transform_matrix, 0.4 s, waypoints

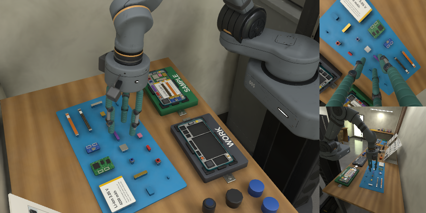R 542 -51 50, 15 2 -99, 99 7 15, 46. Base. Camera 698 519 648, -31 -67 -67, -91 42 0
matrix: -0.068 0.986 0.151 0.542 0.998 0.066 0.018 -0.051 0.008 0.152 -0.988 0.050; gripper: 0.046
base: 0.000 0.000 0.000

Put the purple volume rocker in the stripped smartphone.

matrix: -0.077 0.978 0.193 0.570 0.997 0.075 0.016 -0.058 0.001 0.193 -0.981 0.031
